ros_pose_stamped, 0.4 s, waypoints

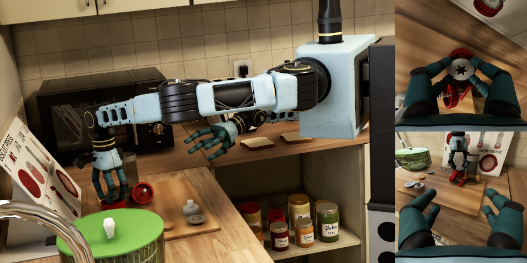R 442 66 108, 44 86 -26, 89 -46 0, 86, tips 19 -51 131, 19 51 131, -19 51 131, -19 -51 131. L 573 347 56, 0 0 -100, 91 -42 0, 30, tips 19 23 130, 19 -23 131, -19 -23 131, -19 24 131. Base. Camera -326 1441 589, 47 -84 -26, -88 -46 -10
right_pose: {position: {x: 0.4415, y: 0.0663, z: 0.1080}, orientation: {x: -0.678, y: -0.415, z: -0.518, w: 0.316}}
right_gripper: {position: 0.0862}
right_thumb: {thumb_x: 0.0186, thumb_y: -0.0513, thumb_z: 0.1310}
right_index: {index_x: 0.0186, index_y: 0.0511, index_z: 0.1312}
right_middle: {middle_x: -0.0186, middle_y: 0.0510, middle_z: 0.1313}
right_ring: {ring_x: -0.0186, ring_y: -0.0510, ring_z: 0.1312}
left_pose: {position: {x: 0.5734, y: 0.3469, z: 0.0563}, orientation: {x: 0.844, y: 0.537, z: 0.000, w: 0.001}}
left_gripper: {position: 0.0302}
left_thumb: {thumb_x: 0.0190, thumb_y: 0.0233, thumb_z: 0.1301}
left_index: {index_x: 0.0186, index_y: -0.0231, index_z: 0.1306}
left_middle: {middle_x: -0.0186, middle_y: -0.0226, middle_z: 0.1306}
left_ring: {ring_x: -0.0186, ring_y: 0.0236, ring_z: 0.1305}
base: {forward: 0.0000, left: 0.0000, turn_left: 0.000}

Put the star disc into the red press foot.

right_pose: {position: {x: 0.4413, y: 0.0663, z: 0.1081}, orientation: {x: -0.678, y: -0.415, z: -0.518, w: 0.316}}
right_gripper: {position: 0.0865}
right_thumb: {thumb_x: 0.0186, thumb_y: -0.0515, thumb_z: 0.1307}
right_index: {index_x: 0.0186, index_y: 0.0513, index_z: 0.1312}
right_middle: {middle_x: -0.0186, middle_y: 0.0513, middle_z: 0.1312}
right_ring: {ring_x: -0.0186, ring_y: -0.0513, ring_z: 0.1312}
left_pose: {position: {x: 0.5734, y: 0.3467, z: 0.0545}, orientation: {x: 0.844, y: 0.537, z: 0.001, w: 0.001}}
left_gripper: {position: 0.0160}
left_thumb: {thumb_x: 0.0191, thumb_y: 0.0209, thumb_z: 0.1296}
left_index: {index_x: 0.0186, index_y: -0.0201, index_z: 0.1296}
left_middle: {middle_x: -0.0186, middle_y: -0.0190, middle_z: 0.1295}
left_ring: {ring_x: -0.0186, ring_y: 0.0196, ring_z: 0.1295}
